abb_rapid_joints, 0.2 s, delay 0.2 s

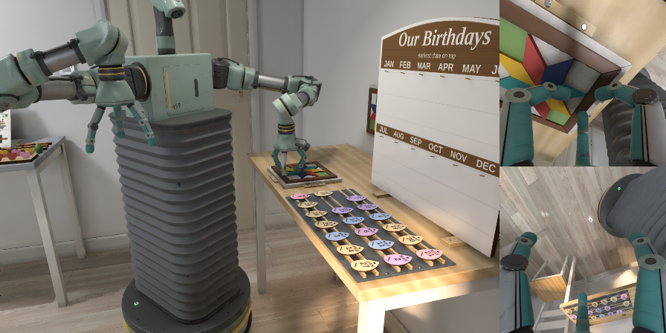R joints 99 80 -70 139 -118 137 100, 275 -354 258, 0 0 -100, 0 100 0, 142, tips 0 -82 147, 71 41 147, -71 41 147. L joints 74 46 -91 125 -142 112 -25, 380 215 38, -4 9 -99, 38 -92 -10, 40, tips 0 28 132, 24 -14 133, -24 -14 133. Torso joints 311. Base. Camera 1110 -810 468, -63 71 -31, 75 66 -4
T_ROB_R: MoveAbsJ [99.4,80.4,-70.1,138.7,-118.2,137.2,100.4], vmax, fine, tool0;
T_ROB_R: g_MoveTo 142.1;
T_ROB_R: Set_thumb [0.0,-81.8,146.7];
T_ROB_R: Set_index [70.7,40.8,146.7];
T_ROB_R: Set_middle [-70.7,40.8,146.7];
T_ROB_L: MoveAbsJ [74.3,46.3,-90.9,124.7,-141.6,112.0,-25.3], vmax, fine, tool0;
T_ROB_L: g_MoveTo 40.0;
T_ROB_L: Set_thumb [0.0,27.7,132.2];
T_ROB_L: Set_index [24.5,-13.9,132.5];
T_ROB_L: Set_middle [-24.4,-14.1,133.0];
Set_torso [311.5];
Set_base [0.0,0.0,0.0];

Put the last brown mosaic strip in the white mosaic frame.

T_ROB_R: MoveAbsJ [99.4,80.4,-70.1,138.8,-118.1,137.2,100.5], vmax, fine, tool0;
T_ROB_L: MoveAbsJ [80.8,49.6,-88.3,128.2,-135.8,116.2,-27.9], vmax, fine, tool0;
T_ROB_L: Set_thumb [0.0,27.3,132.2];
T_ROB_L: Set_index [24.7,-14.1,132.7];
T_ROB_L: Set_middle [-25.3,-13.6,132.9];
Set_base [-0.1,-0.1,0.0];
